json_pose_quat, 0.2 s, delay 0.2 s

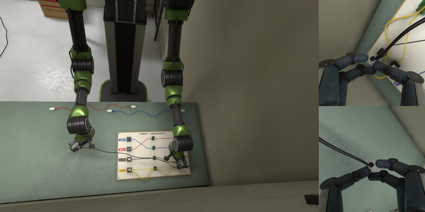R 616 -235 118, 36 -40 -84, 48 -69 54, 0, tips 0 -10 128, 12 15 131, -12 -1 126. L 721 303 119, 49 30 -82, -70 -42 -57, 0, tips 0 10 128, 12 -15 131, -12 2 126. Base. Camera 844 -7 1162, -41 19 -89, 7 98 18
{"right": {"position": [0.616, -0.235, 0.118], "rotation": [0.256, 0.913, 0.295, 0.117], "gripper": 0.000, "thumb": [0.000, -0.010, 0.128], "index": [0.012, 0.015, 0.131], "middle": [-0.012, -0.001, 0.126]}, "left": {"position": [0.721, 0.303, 0.119], "rotation": [0.263, -0.829, 0.471, -0.147], "gripper": 0.000, "thumb": [0.000, 0.010, 0.128], "index": [0.012, -0.015, 0.131], "middle": [-0.012, 0.002, 0.126]}, "base": [0.000, 0.000, 0.000]}

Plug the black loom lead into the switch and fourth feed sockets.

{"right": {"position": [0.621, -0.230, 0.118], "rotation": [0.247, 0.917, 0.287, 0.126], "thumb": [0.000, -0.006, 0.127], "index": [0.012, 0.003, 0.124], "middle": [-0.012, 0.001, 0.128]}, "left": {"position": [0.730, 0.308, 0.119], "rotation": [0.260, -0.830, 0.467, -0.159], "thumb": [0.000, 0.006, 0.127], "index": [0.012, -0.002, 0.124], "middle": [-0.012, 0.000, 0.128]}}
